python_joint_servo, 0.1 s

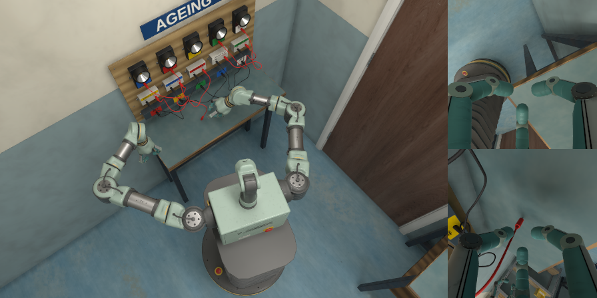R joints 87 29 -89 82 112 -58 -120, 632 -20 880, 27 58 -77, -95 1 -32, 30, tips 0 -23 146, 20 12 147, -20 11 147. L joints 105 58 -102 101 -117 108 26, 485 350 899, 1 0 -100, 95 32 1, 29, tips 0 22 132, 19 -11 133, -20 -12 132. Torso joints 263. Base. Camera -293 160 2298, 44 -11 -89, -31 -95 -3
right.servo_j([1.515, 0.499, -1.557, 1.437, 1.959, -1.011, -2.090])
right.gripper.move(0.030)
right.move_thumb(0.000, -0.023, 0.146)
right.move_index(0.020, 0.012, 0.147)
right.move_middle(-0.020, 0.011, 0.147)
left.servo_j([1.833, 1.020, -1.782, 1.764, -2.044, 1.882, 0.449])
left.gripper.move(0.029)
left.move_thumb(0.000, 0.022, 0.132)
left.move_index(0.019, -0.011, 0.133)
left.move_middle(-0.020, -0.012, 0.132)
torso.move(0.263)
base.move(0.000, 0.000, 0.000)

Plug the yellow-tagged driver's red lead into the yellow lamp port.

right.servo_j([1.511, 0.488, -1.557, 1.427, 1.954, -1.007, -2.090])
right.gripper.move(0.029)
right.move_middle(-0.020, 0.011, 0.146)
left.move_thumb(0.000, 0.022, 0.133)
